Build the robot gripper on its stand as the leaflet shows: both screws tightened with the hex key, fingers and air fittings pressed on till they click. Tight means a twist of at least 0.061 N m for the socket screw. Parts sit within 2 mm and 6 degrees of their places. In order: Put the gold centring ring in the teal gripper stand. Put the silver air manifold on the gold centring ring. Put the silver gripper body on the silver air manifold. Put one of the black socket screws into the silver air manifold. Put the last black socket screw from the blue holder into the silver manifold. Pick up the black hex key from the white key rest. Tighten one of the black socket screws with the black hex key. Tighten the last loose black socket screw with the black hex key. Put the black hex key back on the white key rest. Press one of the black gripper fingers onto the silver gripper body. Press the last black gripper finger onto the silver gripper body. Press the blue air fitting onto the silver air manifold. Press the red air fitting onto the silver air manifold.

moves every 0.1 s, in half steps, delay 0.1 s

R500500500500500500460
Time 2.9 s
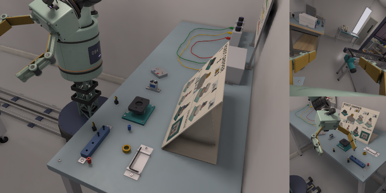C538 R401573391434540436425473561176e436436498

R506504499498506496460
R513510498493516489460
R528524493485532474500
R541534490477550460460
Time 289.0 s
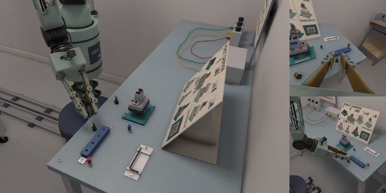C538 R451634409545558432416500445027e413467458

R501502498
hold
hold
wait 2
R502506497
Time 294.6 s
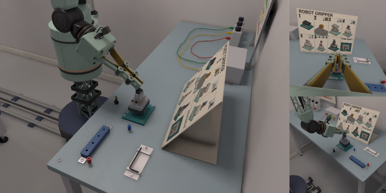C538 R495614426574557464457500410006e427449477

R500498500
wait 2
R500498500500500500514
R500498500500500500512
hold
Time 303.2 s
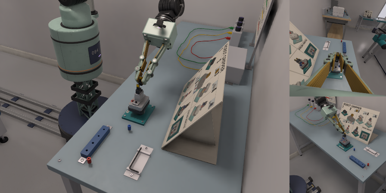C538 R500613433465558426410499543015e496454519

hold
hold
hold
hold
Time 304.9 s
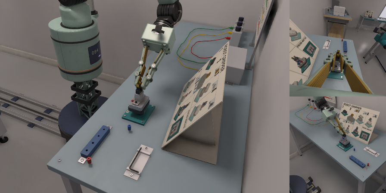C538 R500618432465557426409499542015e499457516

hold
hold
R500498500500500500514
R500498500500500500511
hold
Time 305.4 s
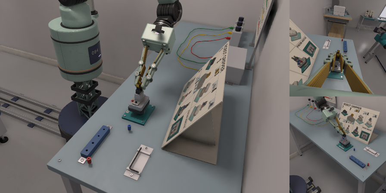C538 R500618432466558426409499542015e498457516

hold
hold
hold
R503496507
R508488517
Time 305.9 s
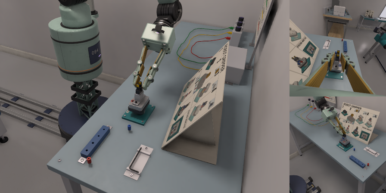C538 R500618432466558426409499542027e498457516

R510472525500504500500
R509456524500510500500
R502450513500524500503
R490458496501544498500
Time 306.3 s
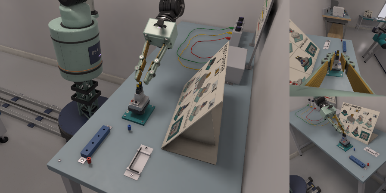C538 R501612436464558427410500544027e497453521

R483466485503558499500
R478474479502572501500
R476482478502582501500
R472494473502590501500
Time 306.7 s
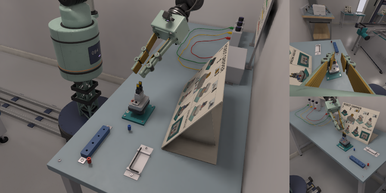C538 R498604435440559446433500574030e497455517

R470498472500594500500
R469504469500594500500
R469510469500596500500
R468512468502596501500
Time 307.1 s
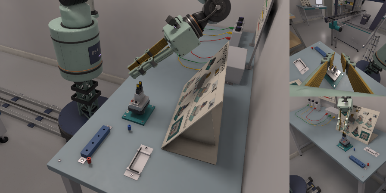C538 R493602430421561494493500600030e496471495

R469514467502596501500
R471516468500596500500
R471520468500596500500
R472520469500596500500
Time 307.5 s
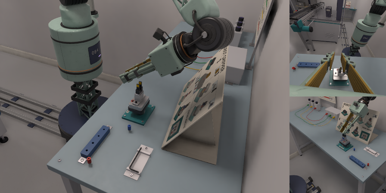C538 R488605423436563545557500582030e484490468

R472524466501598498500
R473524467499598497500
R475526464499598497500
R477528465498600496500
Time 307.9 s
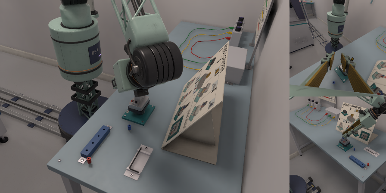C538 R482609416477563574596501528030e461498449

R478530463498600496500
R478532463495600497500
R481536462494600499500
R483540463494600499500
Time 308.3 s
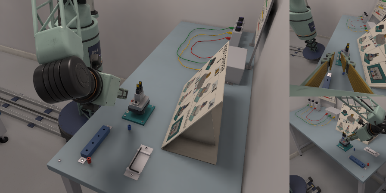C538 R478616409529564571592502461030e433493443

R486546461493600500500
R492558464493594503500
R498570468495588504500
R501566479495564504500
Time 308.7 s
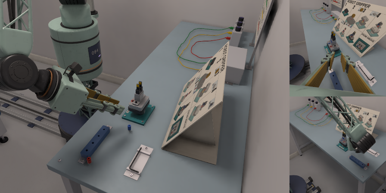C538 R476625402567565537547502412030e414481448

R504548490495534504500
R506526499495514504500
R504514500
R500504500498502503500
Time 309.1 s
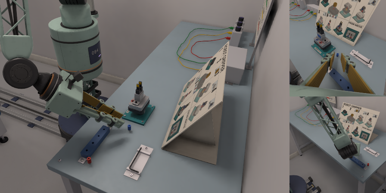C538 R477636399574566515519501402030e411480448

hold
R500500500
hold
hold
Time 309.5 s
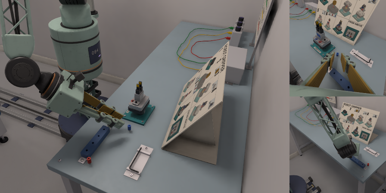C538 R477636399573567513518500402030e411479449

R506510501
R512520503
R518534504
R522540506
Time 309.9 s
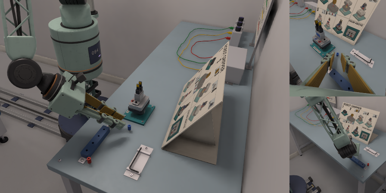C538 R479639400573567514518500402030e412480448

R520538505
R515530502
R506516501
R504510500
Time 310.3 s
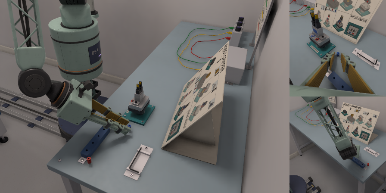C538 R483646401573567514518500402030e416486445

hold
hold
hold
R500500500500500500480
hold
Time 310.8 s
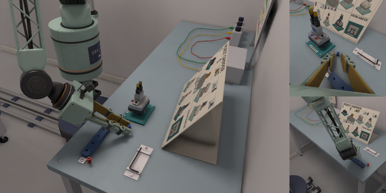C538 R483647401573567513518500402030e416486444

hold
hold
R500500500500500500496
hold
hold
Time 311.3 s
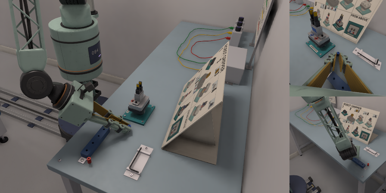C538 R483647401573567514518500402012e416487444

hold
R500488500
R501472503500502500500
R497454512500506500500
R496442526500510500500
R491430549500518500500
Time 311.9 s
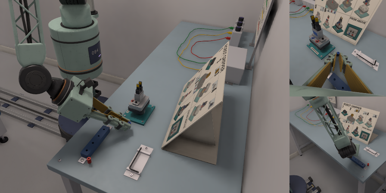C538 R483642401573567512516500401012e416482447

R490422566502526501500
R489424583502534501500
R492434589502536501500
R499452589503536499500
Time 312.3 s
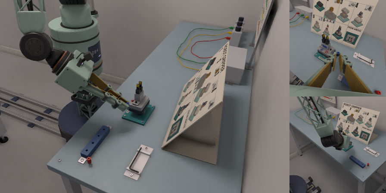C538 R481627414574567496496499400012e414461463

R504466585503534499500
R514492572503530499500
R528522557503528499500
R535544535503522499500
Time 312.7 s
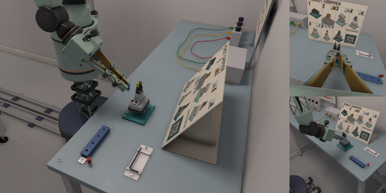C538 R482619432571567476469499405012e418448477

R528542515502510501500
R515526502
R507514497
R504506498500500500500
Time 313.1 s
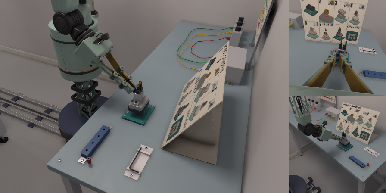C538 R488627436568567470459500409012e428453474

hold
hold
hold
hold
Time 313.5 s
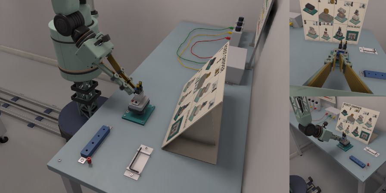C538 R488628436568567470459500409012e428453473

hold
R503502499
R504504498
R507508497
R506510499
R503512499
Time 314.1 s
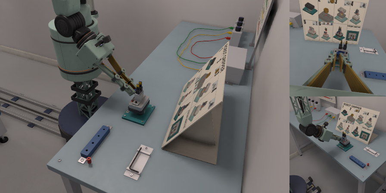C538 R489629436568567470460500409012e429454472

R500512500
R500510500
R500510500
R500508500
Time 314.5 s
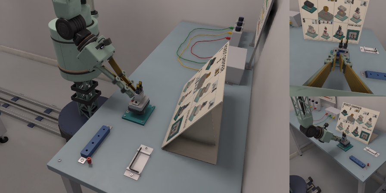C538 R489631436568567470459500409012e430456470

R500504500
R500500500
hold
hold
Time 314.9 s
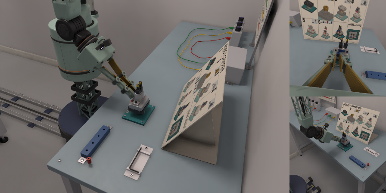C538 R489631435568567470459500409012e430457469

R500498500500500500514
R500498500500500500505
hold
hold
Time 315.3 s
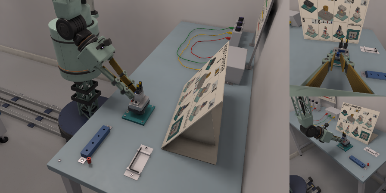C538 R489631436568567470459500409026e430457470

hold
hold
R499500502
R493500503
R490500505
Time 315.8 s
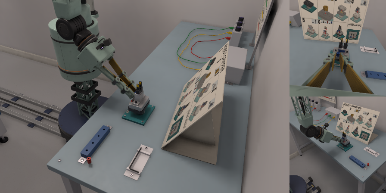C538 R489631436568567470459500409017e430457470

R488500504
R488500504
R486498503500498500500
R485492498500490500500
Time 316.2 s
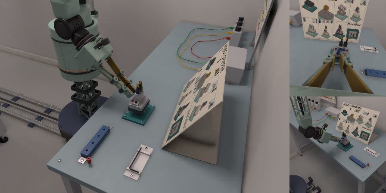C538 R487631437568567470459500409017e428457470

R485488486502478501500
R484488473503466502513
R487490468503462502500
R486492466501460503500
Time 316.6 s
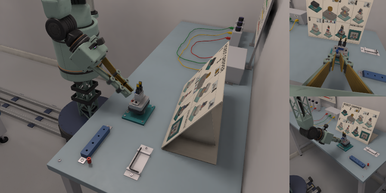C538 R484629434571568479472500404017e421455470

R489494465501460503500
R490496463501458503500
R491498461501456503500
R490498459498452503500
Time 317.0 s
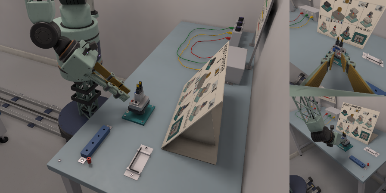C538 R481628427572569501501500400030e416458466

R489498453498448503500
R490498452498444503500
R490500444498438503500
R490500440498432503500
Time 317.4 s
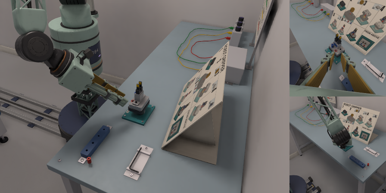C538 R479627417565571527539500408030e417467458

R489502434498428503500
R490504435496428502500
R489504437494428501500
R490506435494426501500
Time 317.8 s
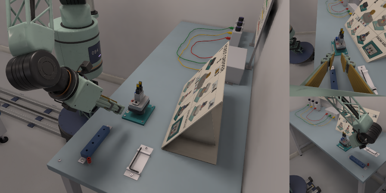C538 R475626404541574553579500438030e426486446

R492506434494424501500
R493508435494424501500
R491510431494418501500
R490512425494414501500
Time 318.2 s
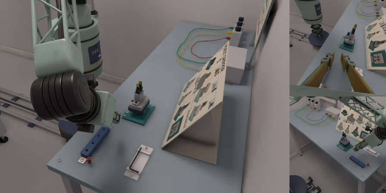C538 R472627389508577563599499488030e439508438

R490516421496408500500
R489518418494404499500
R488526420494404499500
R488530424493410500500
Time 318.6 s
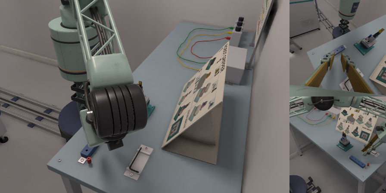C538 R468629372472580553587498549030e455530434

R490532444493432500500
R494528468494458501500
R498520487496478500500
R503512495
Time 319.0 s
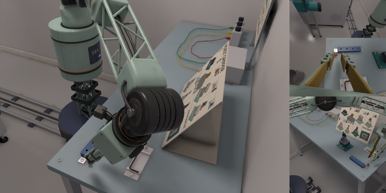C538 R465635360452581533556499583030e463533437

R503504499497494501500
hold
hold
hold
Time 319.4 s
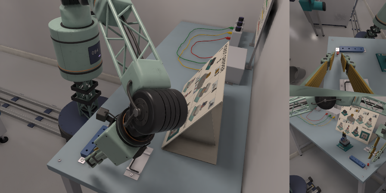C538 R466636359450581530551500586030e464532438

hold
R496508502
R492516505
R489528507
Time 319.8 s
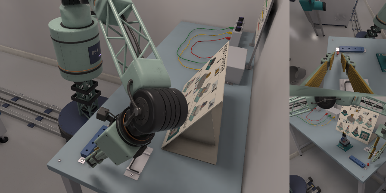C538 R465637359450582530551500586030e464531438

R486536508
R487534506
R491524504499500497500
R496512502
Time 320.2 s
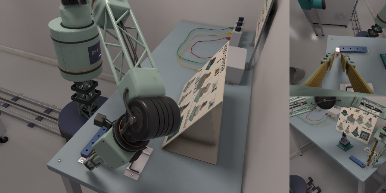C538 R463644361450581530551500586030e463531437

R498508503
hold
R500500500
hold
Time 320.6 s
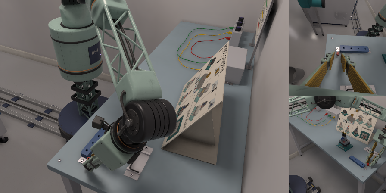C538 R462646361451582530551500586030e462530437

R501500498500500500479
hold
R500500500
hold
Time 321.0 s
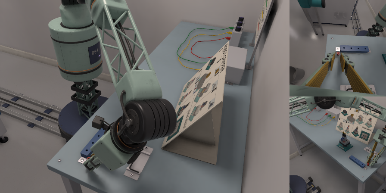C538 R462646361451582530551500586017e462531437

hold
hold
R500500500500500500496
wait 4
R500488500
R501476503500504500500
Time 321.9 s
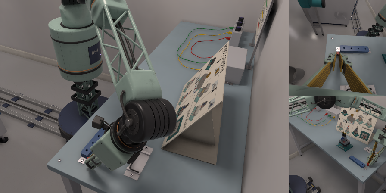C538 R462645361451582530551500586012e462530437

R505462515500514500500
R507458530500530500500
R514456553503554499500
R519458573503576499500
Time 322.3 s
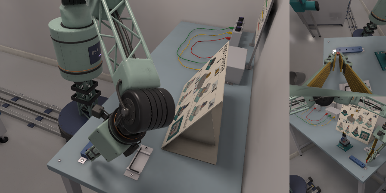C538 R463638366455582535563502577012e461526438

R521464584504588498500
R524468587505592496500
R525474586506594494500
R524476583504594493500
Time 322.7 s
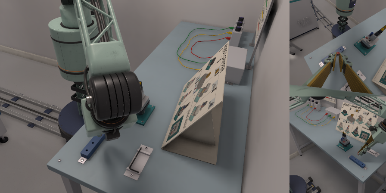C538 R469631383482583553596503528012e452513439

R523478580504592493500
R524480578501590494500
R524482576500586496500
R524482576500584496500
